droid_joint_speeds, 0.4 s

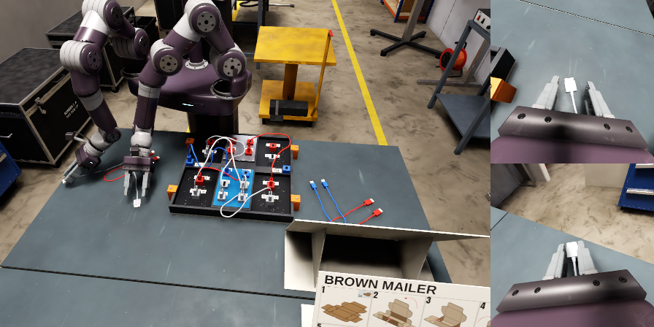R joints -4 37 69 81 37 -61 -169, 446 -283 38, 66 -48 -57, -63 -77 -8, 23. L joints -51 26 93 41 -95 45 -25, 426 -10 40, 74 21 -64, 29 -96 1, 50. Torso joints 767. Base. Camera 936 586 837, -68 -26 -69, -36 93 0

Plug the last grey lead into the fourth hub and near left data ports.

[0.00, 0.03, 0.00, -0.02, 0.00, 0.00, 0.00, 0.86, 0.03, 0.21, -0.22, 0.03, 0.08, 0.03, 0.02, 0.47, 0.006, 0.000, 0.000, 0.000]
